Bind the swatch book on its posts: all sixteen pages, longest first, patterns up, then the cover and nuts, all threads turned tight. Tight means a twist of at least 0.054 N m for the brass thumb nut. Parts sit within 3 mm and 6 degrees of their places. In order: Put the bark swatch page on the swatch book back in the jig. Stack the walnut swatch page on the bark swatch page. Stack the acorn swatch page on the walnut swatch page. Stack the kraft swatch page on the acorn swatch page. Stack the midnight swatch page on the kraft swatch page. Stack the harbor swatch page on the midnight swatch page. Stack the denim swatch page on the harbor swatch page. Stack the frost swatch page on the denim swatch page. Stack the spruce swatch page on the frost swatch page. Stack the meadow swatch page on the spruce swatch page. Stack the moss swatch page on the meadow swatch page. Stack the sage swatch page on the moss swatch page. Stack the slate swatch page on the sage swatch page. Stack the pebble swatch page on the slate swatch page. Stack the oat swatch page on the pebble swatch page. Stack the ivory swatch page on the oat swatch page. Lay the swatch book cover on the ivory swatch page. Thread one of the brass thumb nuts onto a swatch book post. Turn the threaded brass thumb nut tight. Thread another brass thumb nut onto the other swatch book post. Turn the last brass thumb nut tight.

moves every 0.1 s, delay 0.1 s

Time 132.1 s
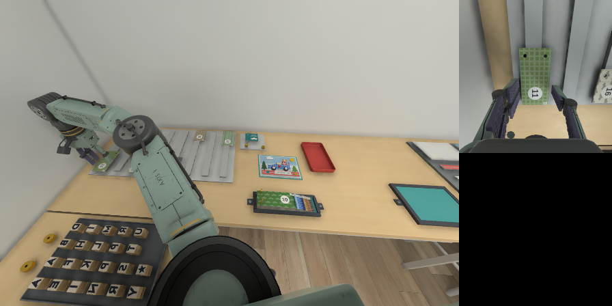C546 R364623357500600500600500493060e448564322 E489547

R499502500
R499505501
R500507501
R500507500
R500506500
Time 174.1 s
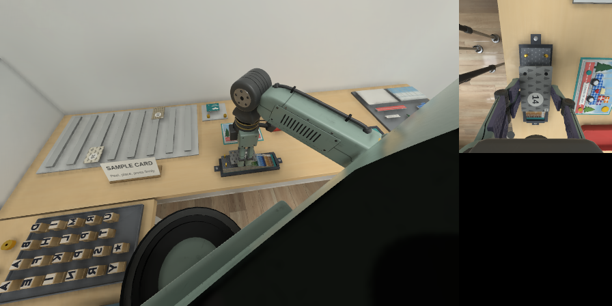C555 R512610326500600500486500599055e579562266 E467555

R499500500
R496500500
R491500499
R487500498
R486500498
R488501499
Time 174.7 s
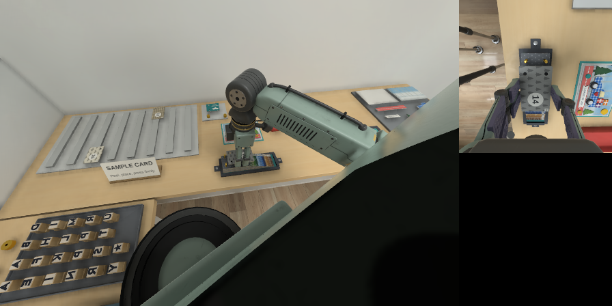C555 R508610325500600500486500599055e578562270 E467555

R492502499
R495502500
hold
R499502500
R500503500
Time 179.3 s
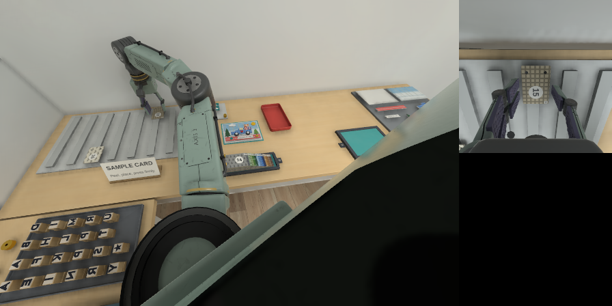C555 R413620398500600500599500515060e479561336 E467555

hold
hold
R500500501
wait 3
R500503500
R500505501
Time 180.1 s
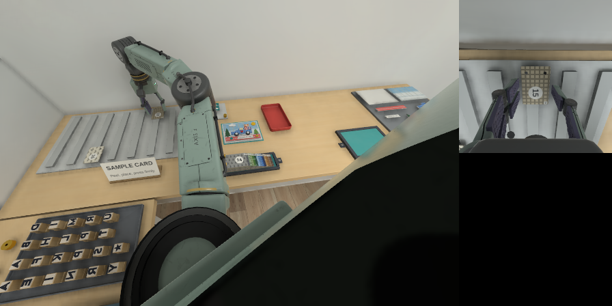C555 R413620398500600500599500515060e479562336 E467555

R500508501
R500508500
R500508500
R500505500
hold
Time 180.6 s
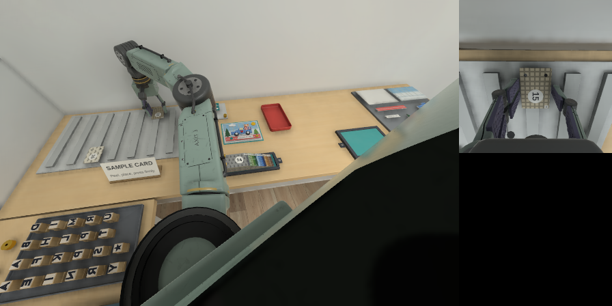C555 R413624398500600500599500515060e479564337 E467555

hold
R500500500500500500488
hold
hold
hold
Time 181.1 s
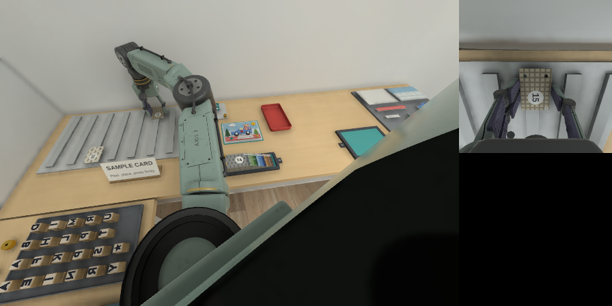C555 R413624398500600500599500515055e479564337 E467555

hold
hold
R500500500500500500492
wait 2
R500495500
R501488499e500490499
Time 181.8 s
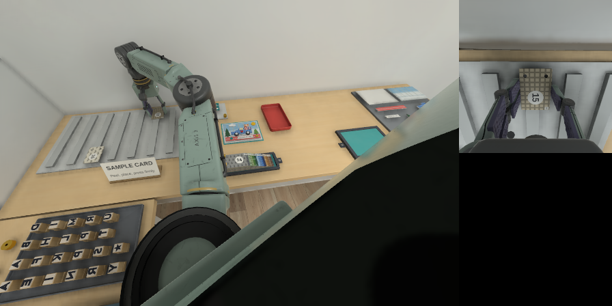C555 R413623398500600500599500515055e479563337 E467555

R503476498500499500500
R507466495500497500500
R515459489500493500500
R525457482500488500500e536473496
R536462473500483500500e551473494
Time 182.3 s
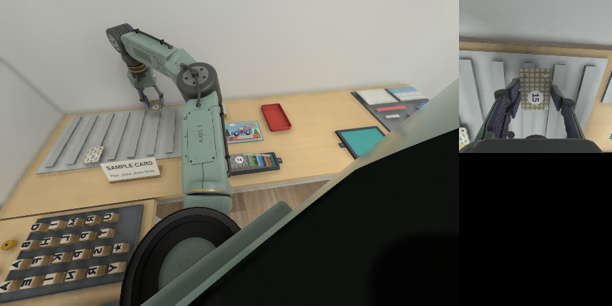C555 R419606394500600501597499524055e488553335 E467555

R545471466499480500500e561477490
R551482463499477500500e566484487
R553489461498476500500e565490483
R552495461498476499500e562496480
R552499461499476499500e559500477
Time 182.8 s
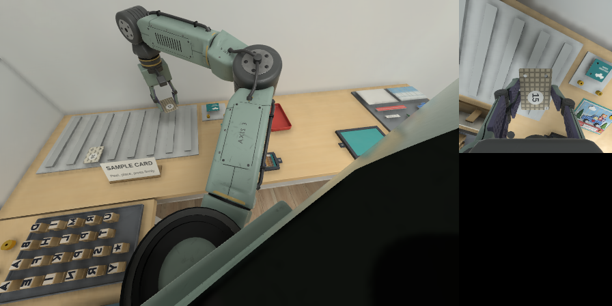C555 R444597375500600501580499560055e521545328 E467555

R553501461499475499500e558502473
R554501460499475500500e557506469
R553500461498476500500e553508466
R552501461498476499500e550510463
R554501460499475499500e549513459
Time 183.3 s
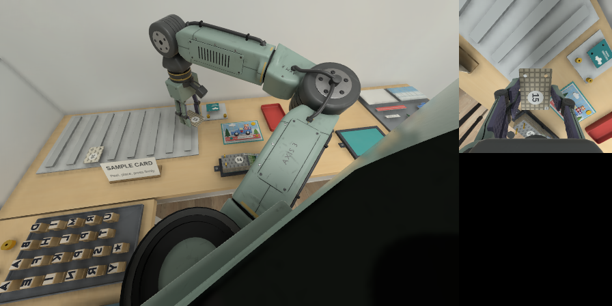C555 R471597355500600501547499588055e550547311 E467555

R553501460499475499500e546516456
R553503460499475500500e543520452
R552506461499476500500e539510443
R552511462499476500500e535509438
R548516464499477499500e529508438
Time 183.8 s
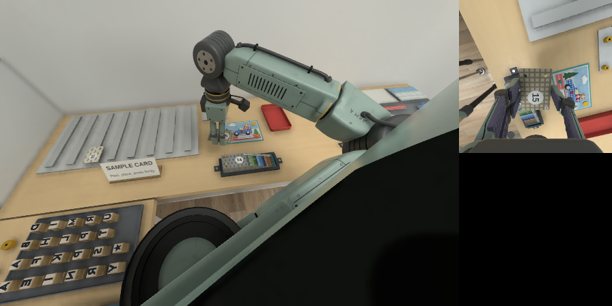C555 R498599335500600502505498600055e572554283 E467555

R537522472499482499500e520508449
R526525481499488499500e514511463
R514522490499494500500e507512481
R506516496500497500500e504509491
R501508499
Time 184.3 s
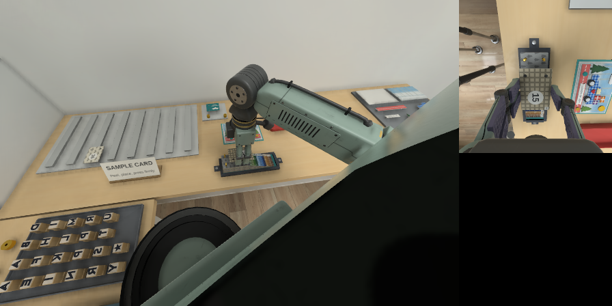C555 R510610326500600501486499599055e578559267 E467555

R500502499500500500500
hold
hold
R496500500
R492500499
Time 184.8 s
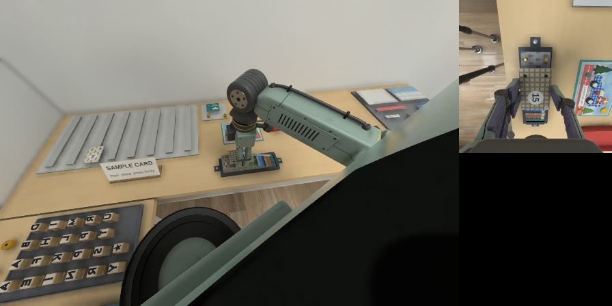C555 R510610326500600501486499599055e578560267 E467555

R489500499
R488500499
R489500499
R492501499
R496501499
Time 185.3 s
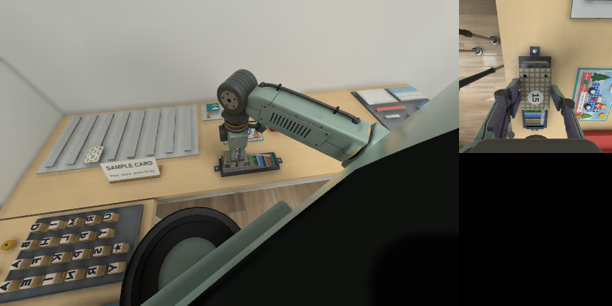C555 R505611325500600501486499599055e577559271 E467555

R498501499
R499502500
R499503500
R500505500
R500507500
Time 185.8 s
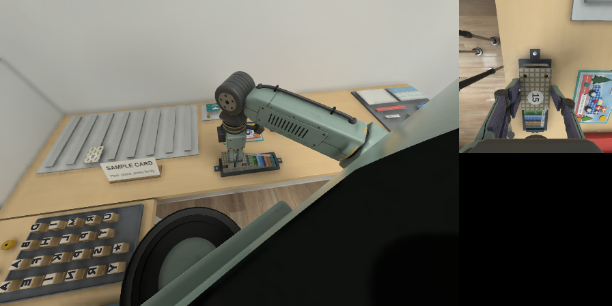C555 R504612325500600501486499599055e577560272 E467555

R500509500
R500508500
R500506500
R501503500500501500510
R500502500500500500505e500497499
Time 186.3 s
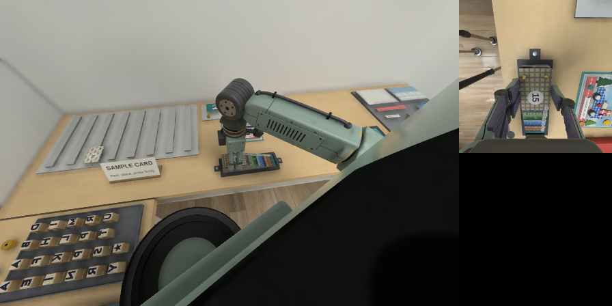C555 R504615325500600501486499599057e577561272 E467555

hold
hold
hold
hold
hold
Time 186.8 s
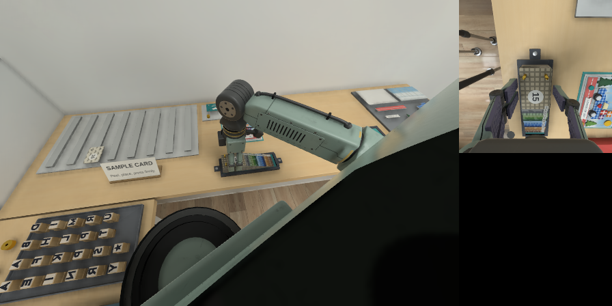C555 R504616325500600501486499599063e577561272 E467555

hold
hold
R500494500
R499488500500501500500
R494477501500502500500
R487470501500504500500
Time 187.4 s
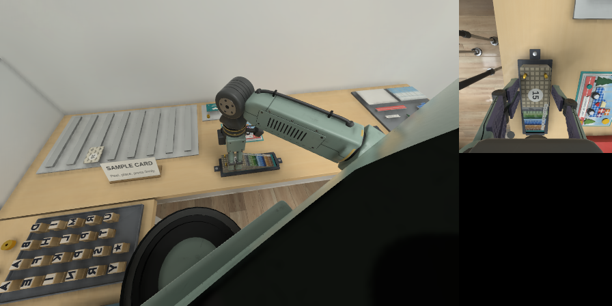C555 R504612325500600501486499599060e576558273 E467555

R474466502500509500500e485471522
R460467503500513500500e477463532
R447473505500517500500e468460542
R439482506500519500500e464476553
R437490506499521500500e459489559
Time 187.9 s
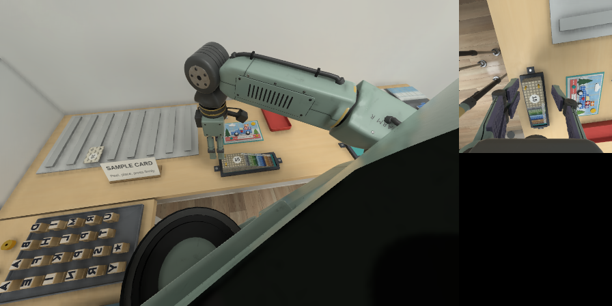C555 R485597327501600501508499600060e563542291 E467555

R437496506500521501500e455497557
R434499505500521501500e450502556
R435500505500521501500e447503550
R436501506500521501500e445506545
R435501506500522501500e440501538
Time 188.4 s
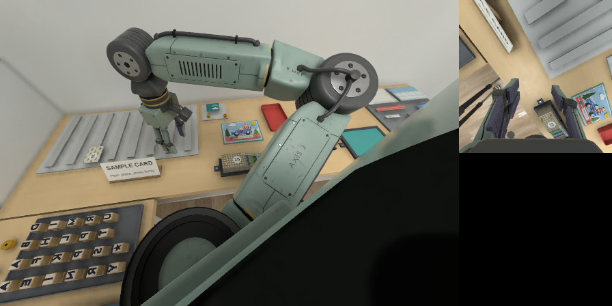C555 R451594329501600500544500590060e537542318 E467555

R435504506501521501500e438507534
R434505506501521501500e437506528
R435509506500521501500
R436512506500521501500
R437516506501521501500
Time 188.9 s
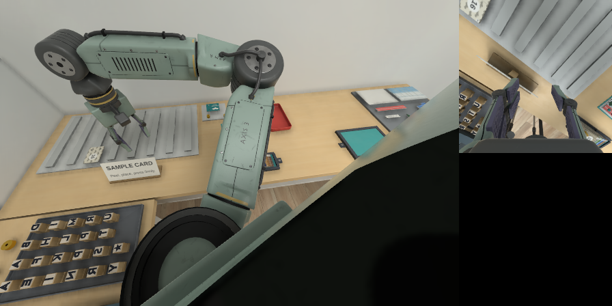C555 R418597332501600499574500567060e504543331 E467555

R438519506501521501500e440503505
R439523506501520501500e441507502
R440526507501520501500e442512499
R443529507501519501500e445517497
R446531506501518501500e447519494
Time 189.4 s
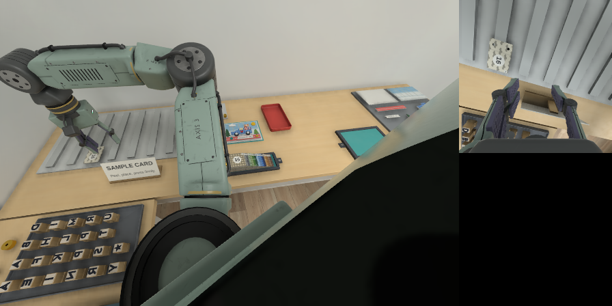C555 R386607335501600499593499536060e472548332 E467555

R456528505501514501500e457517493
R465524504501511501500e466516493
R477517504501508501500e478511495
R486511503500505501500
R494506503
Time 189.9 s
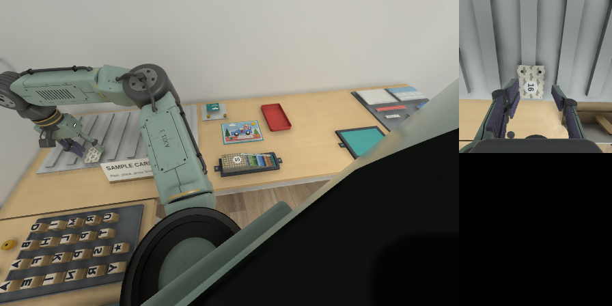C555 R366619336501600500599499515060e456555328 E467555

hold
hold
hold
R501502500
R501505499
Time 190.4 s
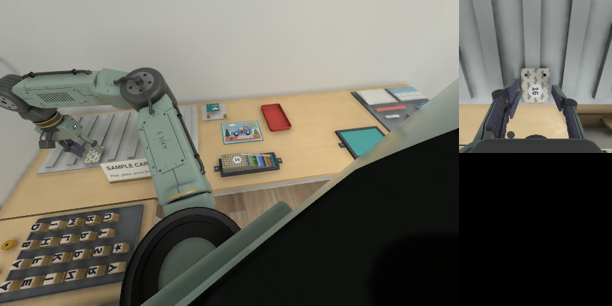C555 R365620337500600500599500514060e455555328 E467555

R500507499
R500508500
R500507500
R500506500
hold
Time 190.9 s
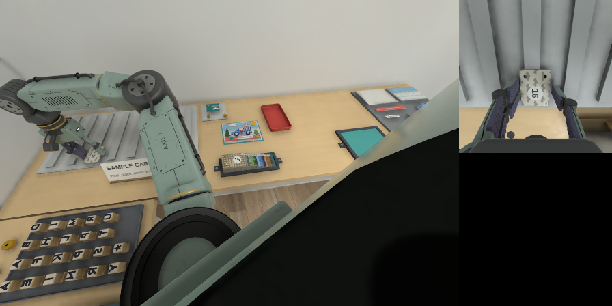C555 R366623336500600500599500514060e455557329 E467555

R500502500
R500501500500500500488
hold
hold
hold
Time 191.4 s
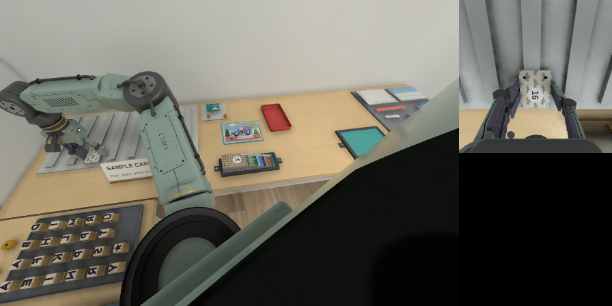C555 R366624336500600500599500514055e455558329 E467555

hold
R500500500500500500492
hold
hold
R501494500
R501487499
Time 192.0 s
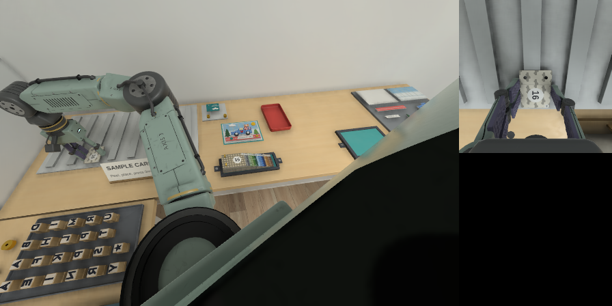C555 R366623336500600500599500514055e456557329 E467555

R504475499500498500500e504485498
R510465499500497500500e509478498
R522457499500493500500
R534456498500489500500
R548463497500485499500
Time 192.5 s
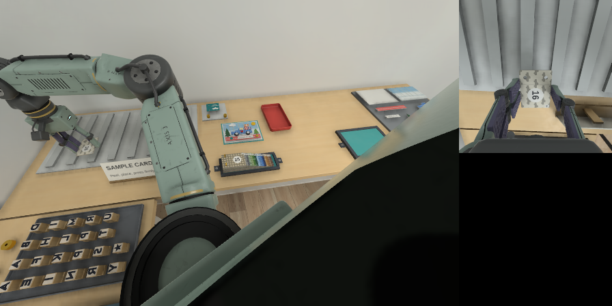C555 R374605336499600500597501524055e465547329 E467555

R559473496500482499500e556491510
R565484495499480499500e562503511
R567491495499479499500
R568497496499479499500
R569499495499479499500
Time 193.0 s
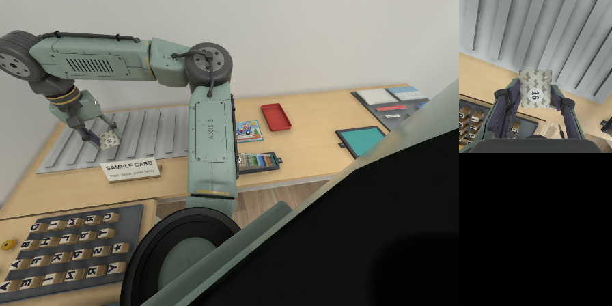C555 R406597333499600501583500556055e497546333 E467555

R569501495499479499500e566503490
R567501495500479499500e564500484
R568500495500479498500e564507481
R569500495499478499500e562516478
R567501496499479499500e560518473
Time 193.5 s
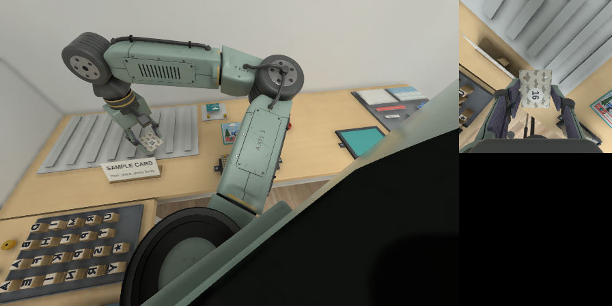C555 R442597331500600501556499583055e531551325 E467555

R567501495499479499500e560510464
R568502495499479499500e560500453
R568504495499479499500e557496445
R567508495500479499500e552502441
R566511495500479499500e546505438
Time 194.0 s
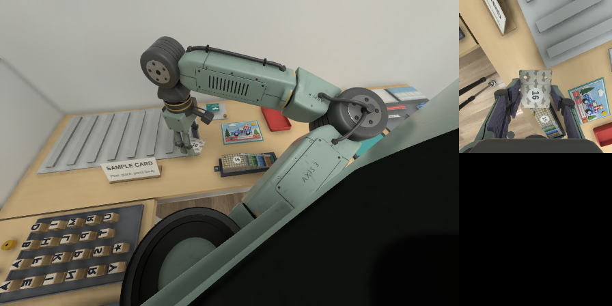C555 R476598328500600501522499598055e561553301 E467555

R566515496500479499500e541514438
R561518496499481499500e531514443
R552521496500484499500e523511448
R541520497500487499500e516512460
R527515498500491500500e509513475
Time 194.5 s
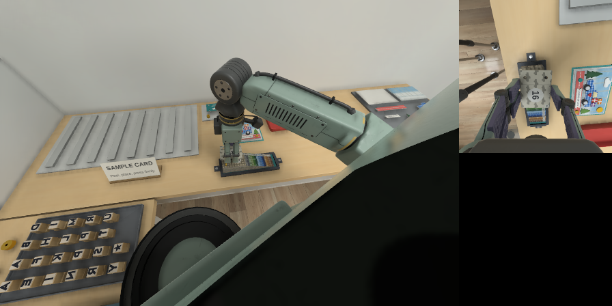C555 R507609326500600500489500599055e577560272 E467555

R516510499500495500500
R507506500
hold
hold
hold
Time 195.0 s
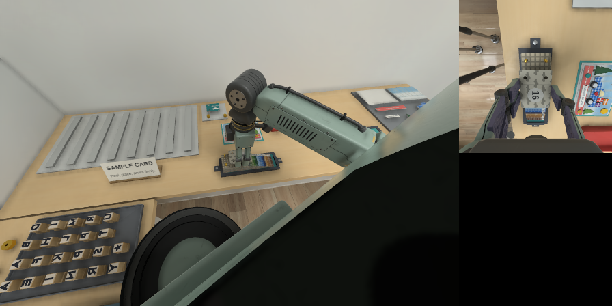C555 R510610326500600501486499599055e578563268 E467555

R496499500
R492499499
R488500498
R487501498
R489501499
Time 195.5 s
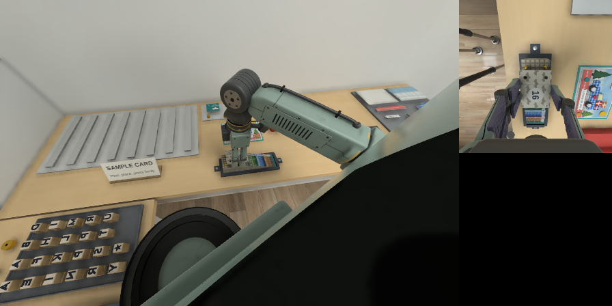C555 R506610325500600501486499599055e577562272 E467555

R492501499
R496501499
R498502500
R499502500
R499503500
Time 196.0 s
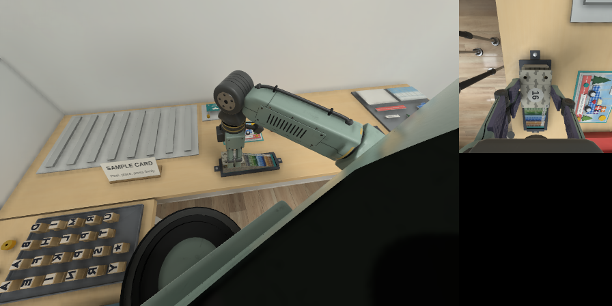C555 R503611325500600501486500599055e577562274 E467555

R500504500
R500506500
R500507500
R500507500
R500506500
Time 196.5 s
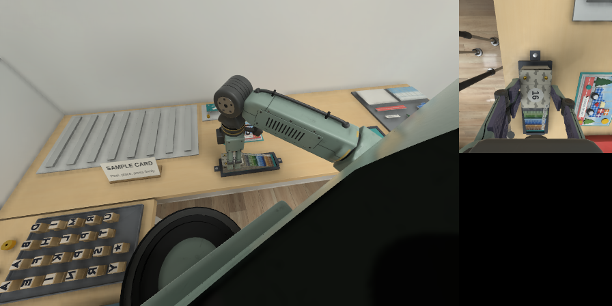C555 R503614325500600500486500599055e577564274 E467555

R500503500500500500510
R500501500500500500505
hold
hold
hold
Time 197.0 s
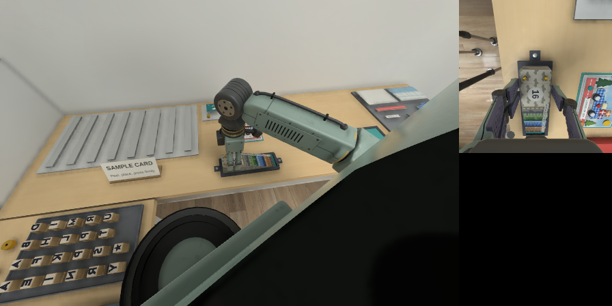C555 R503615325500600501486499599060e577564274 E467555

hold
R500494500e499495500
R500487500e498490500
R500477502e496485502
R499471506e496484504
R496474515
R493481526
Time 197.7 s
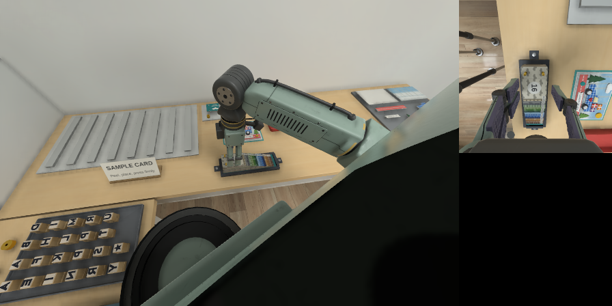C555 R503605327500600501486499599060e575557276 E467555

R489491540
R486498552e479492542
R484501560e475493545
R483501564e471497547
R483501566e467500547
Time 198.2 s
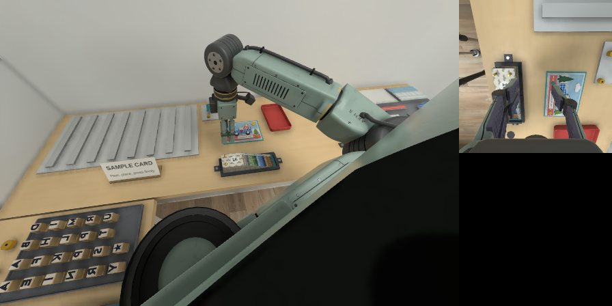C555 R496601351500600500486500599060e564554298 E467555

R483501566501499500500e464499544
R482500567e460500543
R483501565501500500500e459502539
R484503561e457502536
R486506556
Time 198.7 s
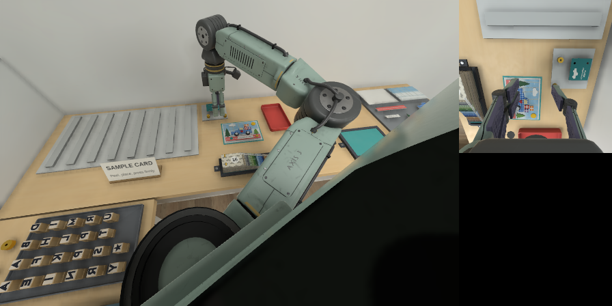C555 R487602385500600498485502599060e543555319 E467555

R488516547
R491528536
R493536529
R494536523e483516511
R496528516
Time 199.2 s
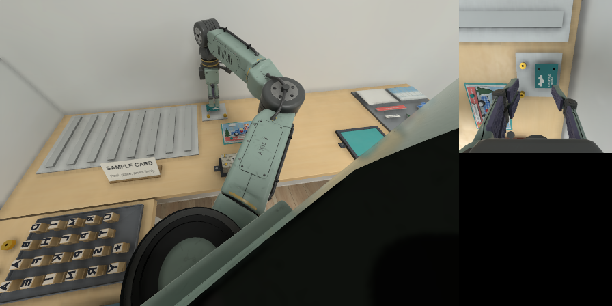C555 R482613405500600499485501599060e528562329 E467555

R498518510
R500509504
hold
hold
hold
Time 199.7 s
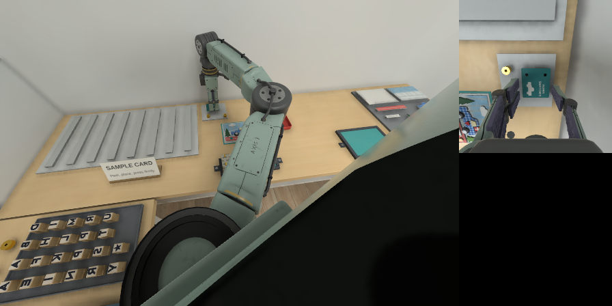C555 R481619408500600500485500599060e526565331 E467555

R500502500
R501504501
R501507501
R500507500
R500507500
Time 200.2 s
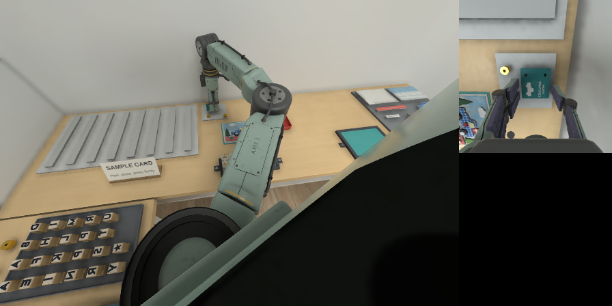C555 R481621409500600500485500599060e526566331 E467555

R500505500
R500504500
hold
R501501500
R501501500500500500488
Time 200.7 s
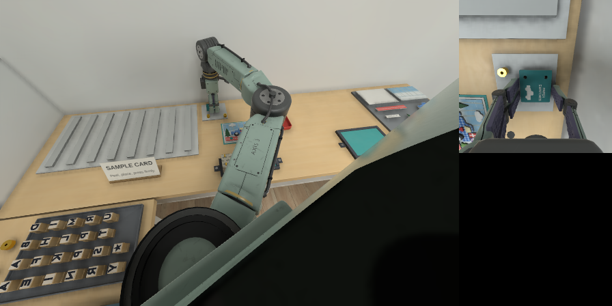C555 R481623409500600500485500599060e526567331 E467555

hold
R500500500
hold
hold
R500500500500500500492
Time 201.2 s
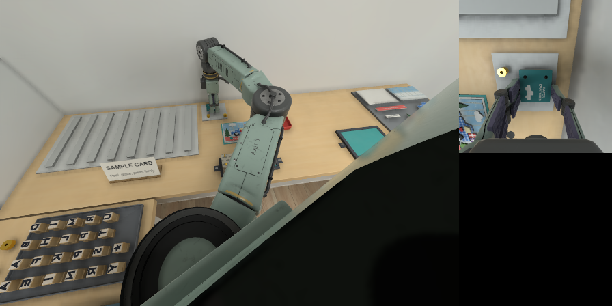C555 R481624409500600500485500599055e526567331 E467555

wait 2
R500494500
R500486499
R501473496
R503463490e507479494
R508456478e518475488
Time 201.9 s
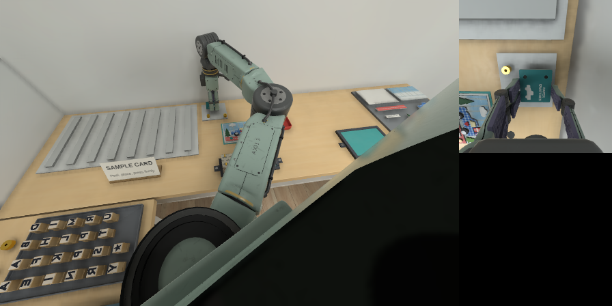C555 R482616408500600500485500599055e528562329 E467555

R512456465e529474480
R517464453e539480473
R520473443e545484466
R522484436e548491461
R523492434e546496458
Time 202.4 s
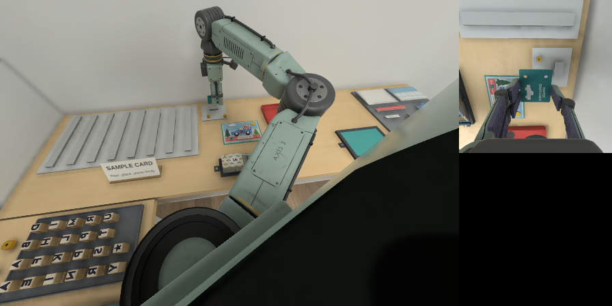C555 R489598386500600501485499599055e548553314 E467555

R523497434e543498455
R524500433e540502453
R523502434e537505451
R523505435e533508450
R522510436e529509448
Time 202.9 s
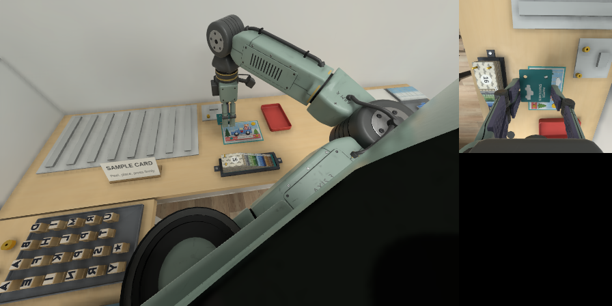C555 R501597352500600501485499599055e569554289 E467555

R521515440e526513447
R517522451e519516456
R511526465
R506524480
R503517492
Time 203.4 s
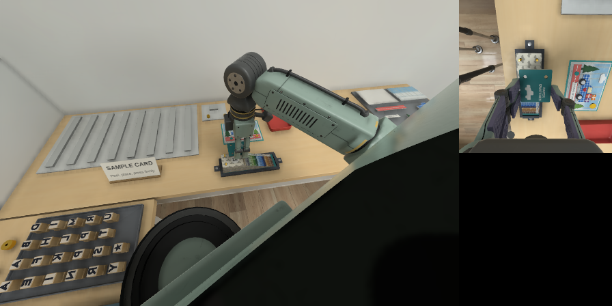C555 R510607327500600500485500599055e578561269 E467555

R501509498
hold
hold
hold
R495500499
R491500499
